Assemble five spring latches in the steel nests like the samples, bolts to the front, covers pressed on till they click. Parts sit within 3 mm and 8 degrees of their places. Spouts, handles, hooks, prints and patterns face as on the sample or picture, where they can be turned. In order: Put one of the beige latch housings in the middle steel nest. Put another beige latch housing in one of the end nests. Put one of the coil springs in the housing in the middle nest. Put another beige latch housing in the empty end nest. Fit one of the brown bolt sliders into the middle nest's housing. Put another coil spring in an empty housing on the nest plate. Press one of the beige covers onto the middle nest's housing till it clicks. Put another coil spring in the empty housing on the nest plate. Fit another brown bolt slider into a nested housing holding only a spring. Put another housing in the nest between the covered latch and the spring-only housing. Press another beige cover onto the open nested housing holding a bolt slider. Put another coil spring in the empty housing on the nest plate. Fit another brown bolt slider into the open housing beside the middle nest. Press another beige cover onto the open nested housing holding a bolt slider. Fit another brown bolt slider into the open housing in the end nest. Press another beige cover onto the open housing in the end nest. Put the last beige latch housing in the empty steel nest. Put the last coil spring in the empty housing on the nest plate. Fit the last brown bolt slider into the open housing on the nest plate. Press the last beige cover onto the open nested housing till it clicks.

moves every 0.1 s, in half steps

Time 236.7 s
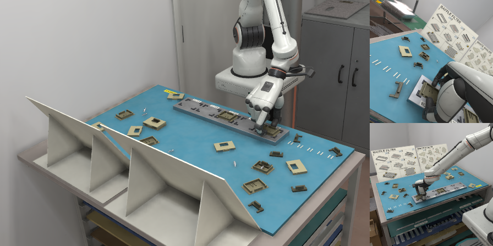C530 R560721609499600497434497425023t524537655i524597657m509564589r485561579l469559572e565591718

R500488502t500498500i500502500
R498478502t500497501i500503500
R493470497500504500500t500497500m500499504r500499502l500499502
R488468488500508500500t501505500i500496500m500498516r500496514l501496513
R470476467502518500500t501511500i501490500l501497512
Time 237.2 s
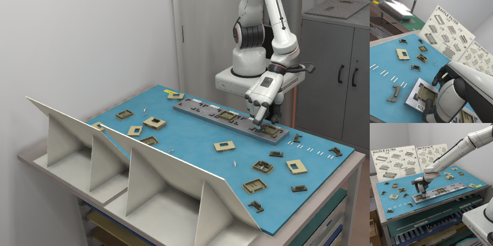C530 R559715608499600497432497427025t524534655i524600657m509562596r486558585l469557577e564591720

R448490444502532500500t501512500i501488500r500499509
R428502423502544498500t500501499i500499499
R420504410502550500500t500495500i500498500
R418504411502550500500t500498500i500496500
R420504412500550500500t500503500
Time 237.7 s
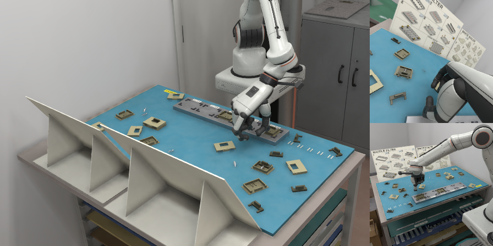C530 R541715588500600500409500459014t524540655i525590657m509562605r486557593l469556584e563601697

R423512420500546500500t500506500
R433522428500540502500t500503500i500498499
R455522451498528502500t500499500i500499500
R476516476496516503500t500498500i500499500
R490506492t500501499i500497499m500500499r500500499l501500499
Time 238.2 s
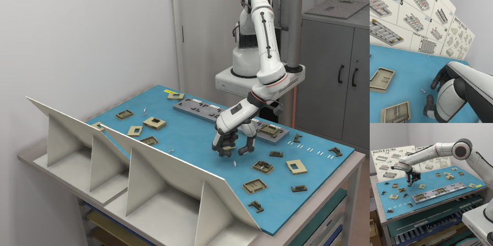C530 R526720572501600501400501490010t524544654i525587657m509562605r486557593l469556584e559619677

Rt500501500i500500499m500500501r500500501l501500500
R500498502t500502500i500501500m500500501r500500501
hold
R500498502500500500500
hold
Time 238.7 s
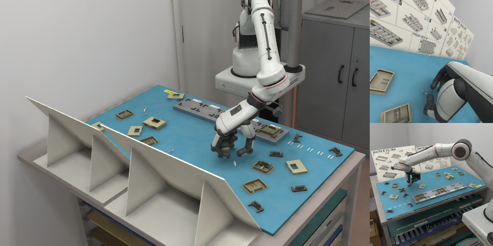C530 R526720571500600500400500490008t524546654i525587657m509561606r486557594l470556584e559620677

hold
R502500498500502500500
R503504491500504500500
R504514489500506500500
R502518489500506500500
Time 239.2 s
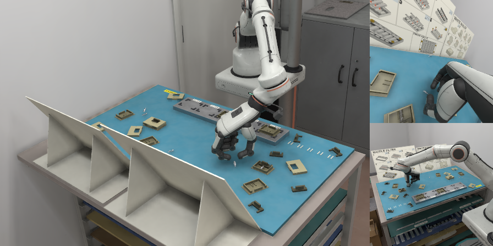C530 R526721569500600500400500492008t524546654i525587657m509561606r486557594l470556584e560623674

R501516494
R500512500t500504500i500496500
R501506504i500495500
R501504504t500504500i501495500
Rt500503500i501495500
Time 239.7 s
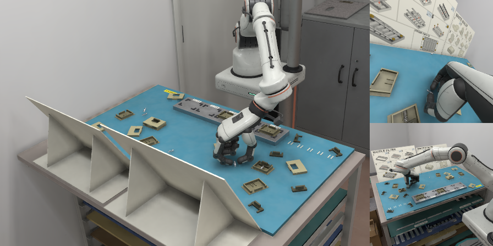C530 R526726568500600501400500494002t525549654i525583657m509561605r486557594l470556584e560626672

R500500502i501495500
R498500502t500503500i500495500
R498502502t500503500i500495500
Rt500504500i500495500
Rt500504500
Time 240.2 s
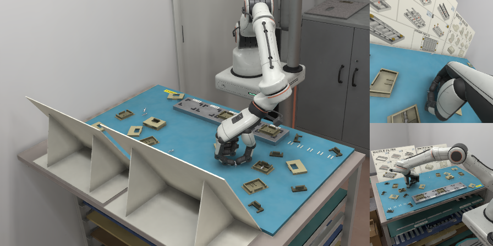C530 R526726568500600500400500495000t524554655i526576657m509561605r486557594l470556584e560626672

Rt500500499i500499500
Rt500502498i500498498m500500498r500500498l500500498
R503500504i501497498m500499495r500500496l500500496
R503492504t501504499r500500496l501500496
R501480504500502500500m500500495r500500496l501501496
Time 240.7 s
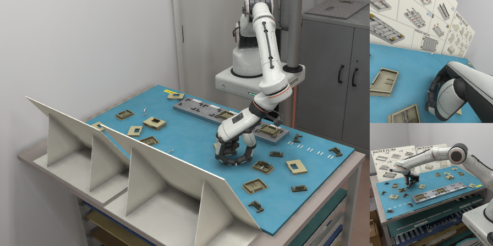C530 R526726568500600500400500495000t524554654i527576656m509561601r486557590l470556581e560626672

R499460508i500497499m500500495r500500496l501501496
R500446522500506500500t500503499m500500495r500501496
R498444549500514500500m500500496r500501496l500501497
R499458577500522500500
R500476604500530500500m500501497r500501497l500501498
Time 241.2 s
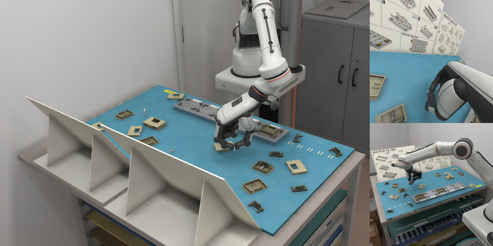C530 R526715575500600500400500503000t525554655i526576657m509561595r486558585l470557576e560616680

R498490620502536500500
R498498628502538500500m500502498r499502498l500501499
R498500630502538500500
R500500628504538499500
R500500628504538499500
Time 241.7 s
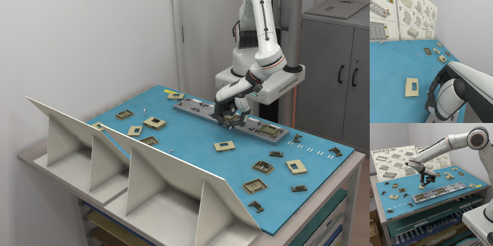C530 R527713611500600498408501538000t525554655i526576657m509563591r485560582l469559574e560602697

R499502626504538499500
R498506620504536499500
R498512606506532499500
R497512580506524499500
R498510549504514499500
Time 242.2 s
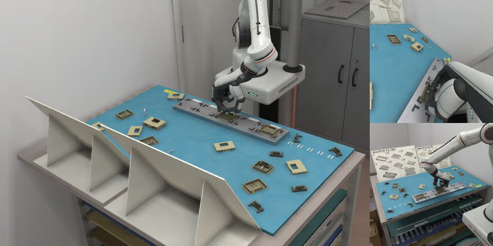C530 R527715640500600499423501564000t525554655i526576657m509563591r485560582l469559574e558594710

R500504524502508500500
R500502510
hold
hold
hold
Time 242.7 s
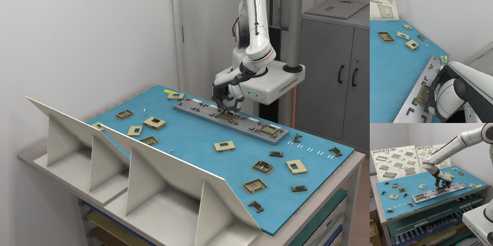C530 R527716643500600500425500566000t525554655i526576657m509563591r485560582l469559574e558594711

R497502496
R497506492
R496510490
R497512492500498500500
R498510498
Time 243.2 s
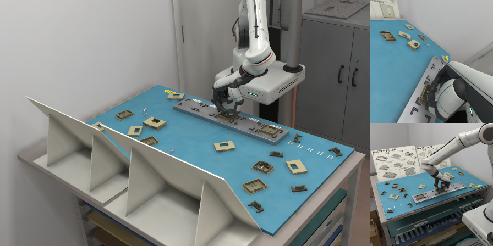C530 R526718640500600500425500566000t525554655i526576657m509563591r485560582l469559574e558595708

R498506502500500500500
R498500502
R498500500
R496500499
R495500497
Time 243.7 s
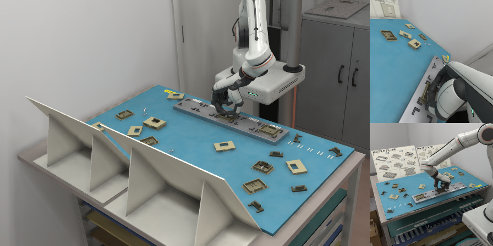C530 R525719640500600501425500566000t525554655i526576657m509563591r485560582l469559574e558596707

R496498499
R496498501t500502499
R498498500t500501500i500499500
R498498500t500499500i500501500
R498498500t500498500i500502500
